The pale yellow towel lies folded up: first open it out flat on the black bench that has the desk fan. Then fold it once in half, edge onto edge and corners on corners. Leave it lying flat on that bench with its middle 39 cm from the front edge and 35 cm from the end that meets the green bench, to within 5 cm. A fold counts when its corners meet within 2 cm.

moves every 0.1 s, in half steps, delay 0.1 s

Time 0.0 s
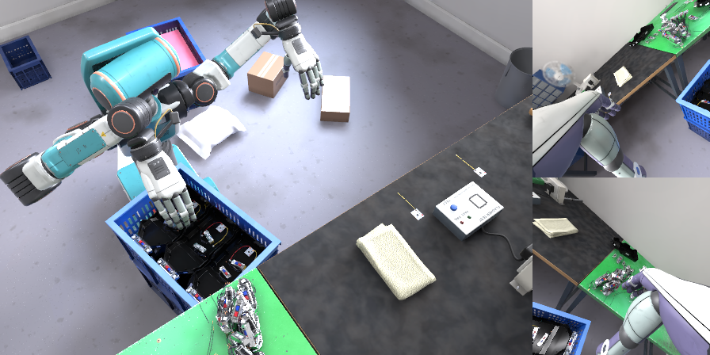C554 R445704383500600500556500417093t515490622i521603619m504605623r487605619l472601598e359697394 L516712486500600500444500583093t515510622i521397619m504395623r487394619l472398598e500716570

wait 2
Li501500500r500508502l500502501
Li502500500m501500500r500536501l501519507
Lm502500500r501558485l504543503
Li502500500r503562465l509561482
Lr504540462l509549468
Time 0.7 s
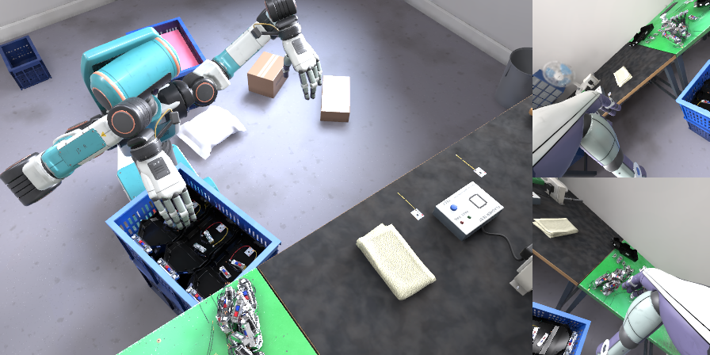C554 R445704383500600500556500417093t515490622i521603619m504605623r487605619l472601598e359697394 L516712486500600500444500583093t515510622i523397619m505395623r487440616l473428605e500716570

Lr503517471l507527470
Lr501504489l503508483
Lr500501497
Lr500501497
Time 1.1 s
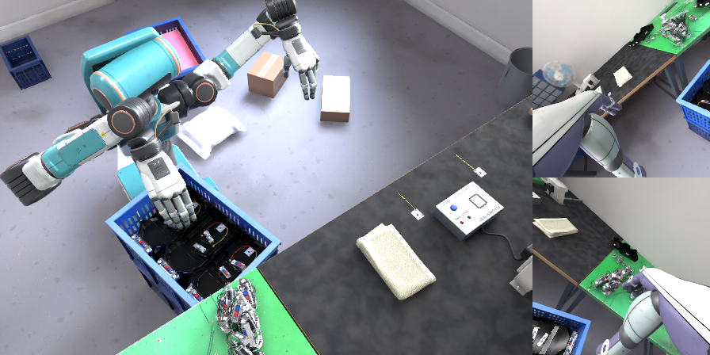C554 R445704383500600500556500417093t515490622i521603619m504605623r487605619l472601598e359697394 L516712486500600500444500583093t515510622i524397619m506395623r491468581l481467573e500716570

Ri501500500r500493502l500498501 Lr500501496l501500498
Ri502500500m501500500r500464501l501481507
Rm502500500r501442485l504457503
Rm502500500r503438464l509439482
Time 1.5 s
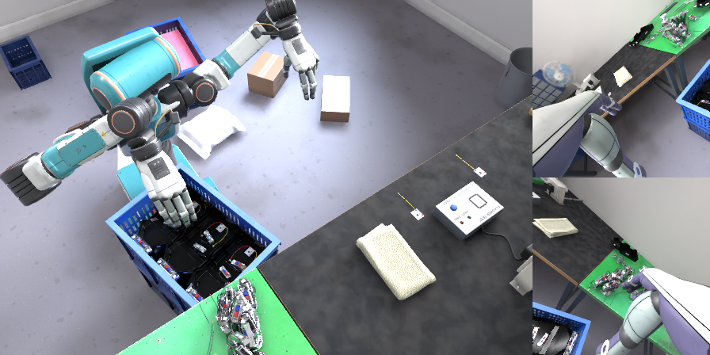C554 R445704383500600500556500417093t515490622i523603619m505605623r487572621l473583605e359697394 L516712486500600500444500583093t515510622i524397619m506395623r491469579l482468570e500716570

Ri501500500r504460461l509451468 Ll500500501
Rr503483471l507473470
Rr501497489l503492483
Rr500499495
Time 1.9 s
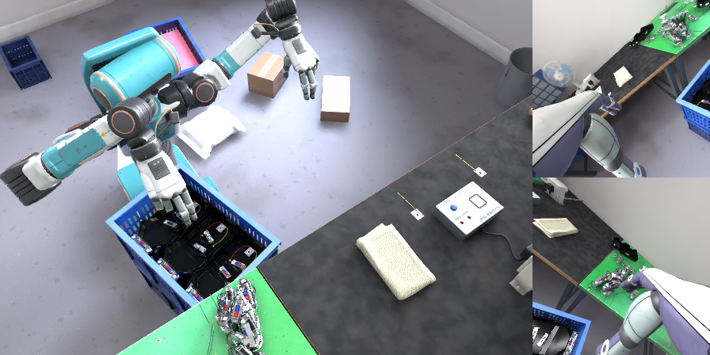C554 R445704383500600500556500417093t515490622i524603619m506605623r491532581l481533574e359697394 L516712486500600500444500583093t515510622i524397619m506395623r491469579l482468570e500716570

R502508500r500499497e518528485 L500506500
R504524497l501500498e544576463 L502522498e500518498
R503538495l501500499e563604456 L503536495502500502500e501530496
R500536498e557594467 L502534498e503536493
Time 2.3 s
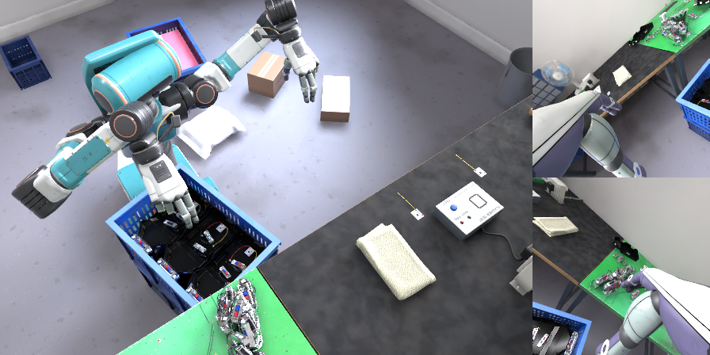C554 R446710382500600500556500417093t515490622i524603619m506605623r491531579l482532571e367711388 L517717485499600501444499583093t515510622i524397619m506395623r491469579l482468570e501720569

R495518505e530550484 L497520505498500498500e502530498
R495502507 L495504507e496512503
R495492507 Le496500503
L498498500
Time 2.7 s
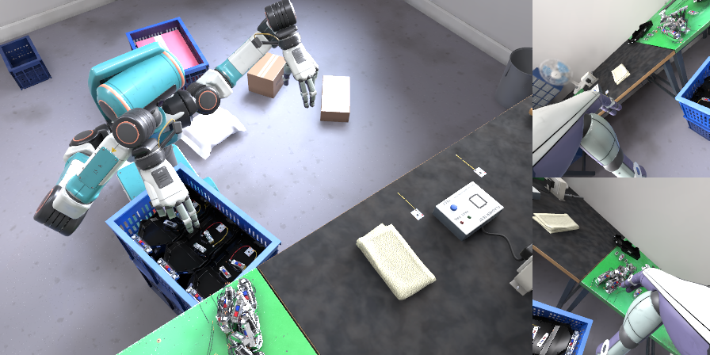C554 R445712383500600500556500417093t515490622i524603619m506605623r491531579l482532571e371718386 L516719486500600500444500583093t515510622i524397619m506395623r491469579l482468570e500724569

hold
hold
hold
L502498502498500500500
L511496502494500501500
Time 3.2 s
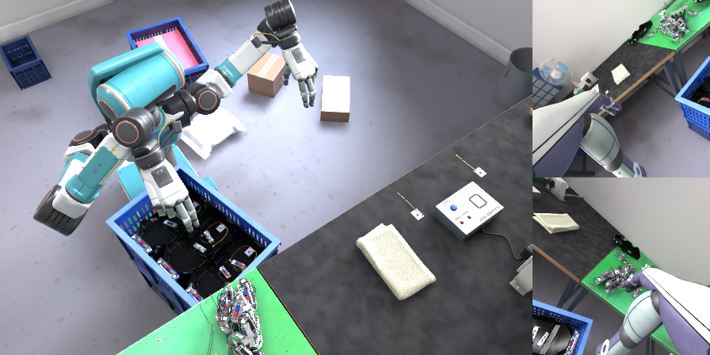C554 R445712383500600500556500417093t515490622i524603619m506605623r491531579l482532571e371718386 L516719485500600500444500583093t515510622i524397619m506395623r491469579l482468570e500724569

L519494503490500502500
L527492503484500503500e509526502
L538488505480500504500e511532502
L546486506476500502500e516540497
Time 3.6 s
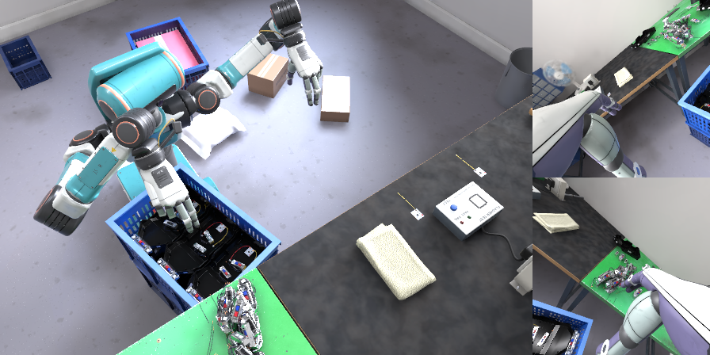C554 R445712382500600500556500417093t515490622i524603619m506605623r491531579l482532571e371718386 L521718486498599490444507583093t515510622i524397619m506395623r491469579l482468570e503730570

L553488500472500503500e521548492
L558488497470502503500e526554485
L564486492468504504500e528552477
L568486483468504502500e532550466
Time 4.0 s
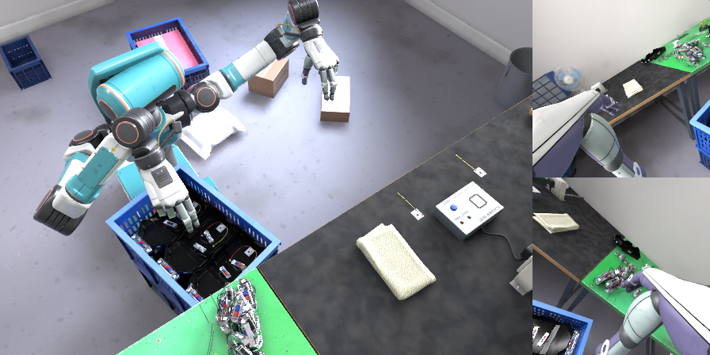C554 R445712383500600500556500417093t515490622i524603619m506605623r491531579l482532571e371718386 L534715485495595469445523580093t515510622i524397619m506395623r491469579l482468570e508741566

L568486473468504502500e533550455
Re498498502 L566484461469504499500e535546445
L564482450471504497500e539538434
L560486428475504496500e537526424
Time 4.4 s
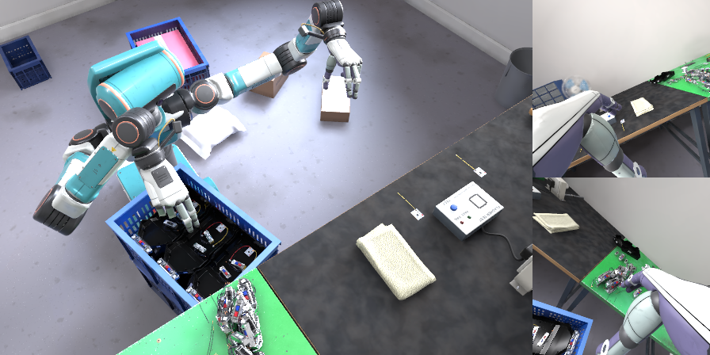C554 R445712383500600500556500417093t515490622i524603619m506605623r491531579l482532571e371718386 L549711477492584447447542574093t515510622i524397619m506395623r491469579l482468570e516751554

L555504400486500499500e534518417
L543526380500492500500e529506413
L529552369514486497500e522502419
L517566369521484494500e515500426
